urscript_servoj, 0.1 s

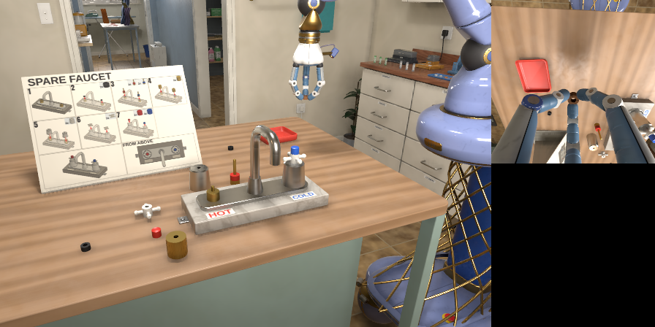R joints 28 29 5 94 -3 57 -83, 505 -201 1021, 0 -1 -100, 48 88 0, 14, tips 0 -15 146, 13 8 146, -14 7 146. Torso joints 579. Base. Camera 1084 739 1290, -35 -84 -41, -92 38 -1
servoj([0.4914, 0.5071, 0.0932, 1.6342, -0.0599, 0.9993, -1.4533])
rq_move(229)
set_thumb([0.000, -0.015, 0.146])
set_index([0.013, 0.008, 0.146])
set_middle([-0.014, 0.007, 0.146])
set_torso([0.579])
set_base([0.000, 0.000, 0.0000])

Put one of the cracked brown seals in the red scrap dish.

servoj([0.4897, 0.5075, 0.0930, 1.6338, -0.0608, 0.9994, -1.4513])
rq_move(255)
set_thumb([0.000, -0.012, 0.145])
set_index([0.009, 0.006, 0.144])
set_middle([-0.009, 0.006, 0.145])
set_base([0.013, -0.049, -0.0016])
